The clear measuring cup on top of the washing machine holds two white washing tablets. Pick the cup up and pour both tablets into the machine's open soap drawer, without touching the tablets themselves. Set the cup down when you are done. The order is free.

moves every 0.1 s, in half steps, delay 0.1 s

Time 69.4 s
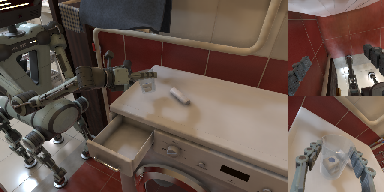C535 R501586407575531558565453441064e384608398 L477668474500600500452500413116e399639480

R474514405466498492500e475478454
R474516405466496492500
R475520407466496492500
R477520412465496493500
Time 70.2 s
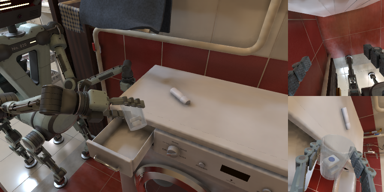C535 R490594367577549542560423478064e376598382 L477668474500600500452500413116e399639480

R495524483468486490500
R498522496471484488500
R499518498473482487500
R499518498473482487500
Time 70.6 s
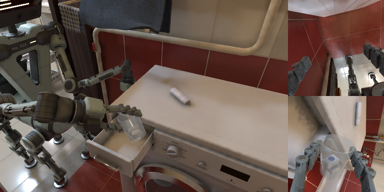C535 R488599362576552537555417504064e374598381 L477668474500600500452500413116e399639480

R500518500473482487500
R500516500472480485500
R500512500472480485500
R500508500473482487500
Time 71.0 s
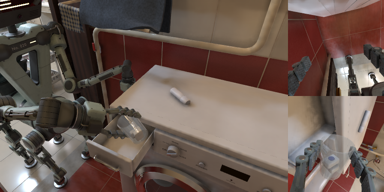C535 R488603362576552538542415532064e373601380 L477668474500600500452500413116e399639480

R501504502473482487500
R501500502471480486500
R500500500468478485500
R500498500467478483500
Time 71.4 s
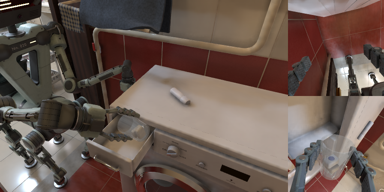C535 R488604362576553538529420553064e373601380 L477668474500600500452500413116e399639480

R500498500469478482500
R500500500472480485500
R500500500476484488500
R500500500486492493500
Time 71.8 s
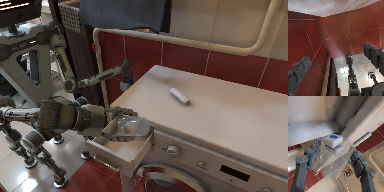C535 R488604362576552538508435575064e373601380 L477668474500600500452500413116e399639480

hold
R500500500500500500500
R500500500
hold
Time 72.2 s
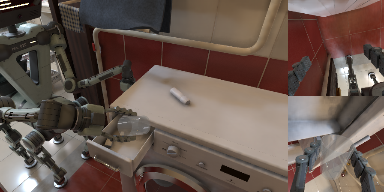C535 R488604362577552537505438578064e372601380 L477668474500600500452500413116e399639480

R500500500503502501500
R500500500516512508500
R500500500535524518500
R500500500552534526500
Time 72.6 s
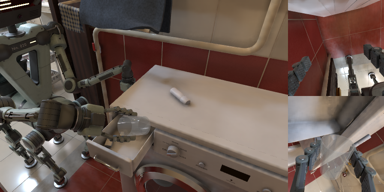C535 R488604362577552537513431571064e373601380 L477668474500600500452500413116e399639480

R500498500562542531500
R500498500568546533500e497500499
R500500500568546533500
R499500498568546535500
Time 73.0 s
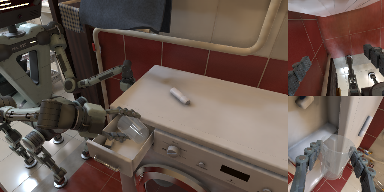C535 R488604362576552537547415523064e373601380 L477668474500600500452500413116e399639480

R500498504566544534500
R505478524549528523500
R512456545531510513500
R518442566525502509500
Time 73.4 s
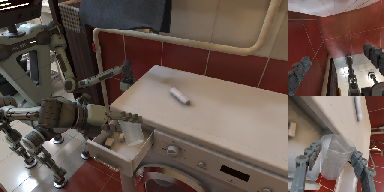C535 R489601365576552540564427474064e376599382 L477668474500600500452500413116e399639480

R521444582525502509500
R525458591527502508500
R528472599527500508500
R527484603526500506500
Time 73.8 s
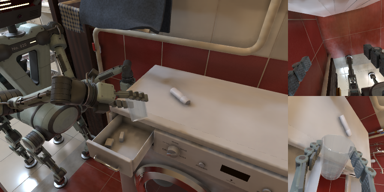C535 R494590383573548549568439460064e381598389 L477668474500600500452500413116e399639480

R527486603526500506500
R527488602526502506500
R527492603525502507500e518518538
R527492603524500505500
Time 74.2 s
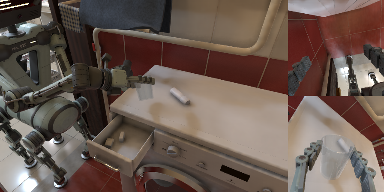C535 R500588403571542556570450449064e385601395 L477668474500600500452500413116e399639480

R527492603526500506500
R527496603527502508500
R527496602529502508500
R527498602531502507500
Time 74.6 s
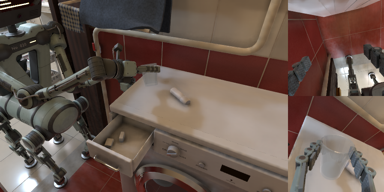C535 R506586427569535563572465440064e390604405 L477668474500600500452500413116e399639480

R527502597534502508500
R522506586534502510500
R519512572534502510500
R515516557527502508500
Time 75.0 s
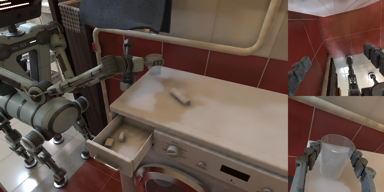C535 R512587448568522569573486433064e393608418 L477668474500600500452500413116e399639480

R510522539519502505500
R507524521
R503526512503500501500
R500520506
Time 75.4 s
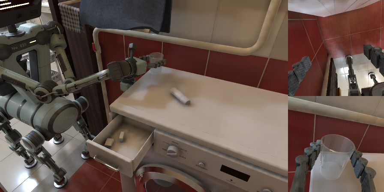C535 R514592457568514572572500431064e393613425 L477668474500600500452500413116e399639480

R501512502
R500512500
hold
hold
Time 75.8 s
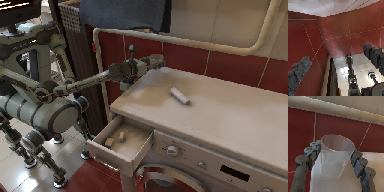C535 R514593458568514572572500431064e393613425 L477668474500600500452500413116e399639480

R500512500499500503517
hold
hold
R501506497
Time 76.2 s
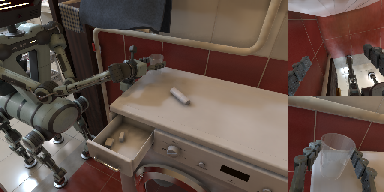C535 R514594458568515572572500431071e393613425 L477668474500600500452500413116e399639480

hold
hold
R499500498500500500535
R492498490
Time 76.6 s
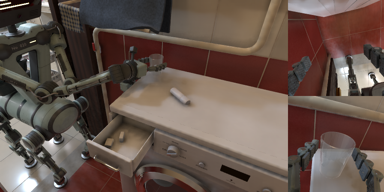C535 R514594458568515571572500431083e393614425 L477668474500600500452500413116e399639480

R481494480
R463490463e479530470
R448484448e471536460
R443480439e472530458
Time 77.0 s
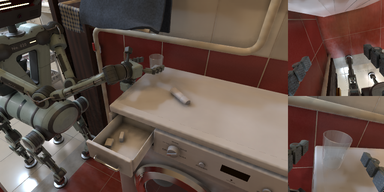C535 R507592450569515571572500430116e389620419 L477668474500600500452500413116e399639480

R443472439
R443468441
R447468446
R462474460
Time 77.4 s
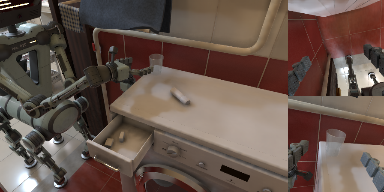C535 R496587439569515571572500430116e384623413 L477668474500600500452500413116e399639480

R477480475
R489490489
R497496497
hold
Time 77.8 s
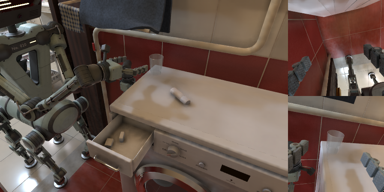C535 R491583434569515571572500431116e382624409 L477668474500600500452500413116e399639480

hold
hold
hold
hold
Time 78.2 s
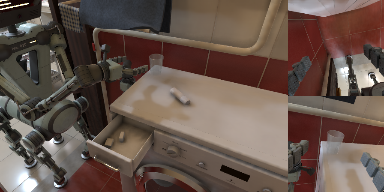C535 R491583434568515571572500431116e382623409 L477668474500600500452500413116e399639480

hold
hold
hold
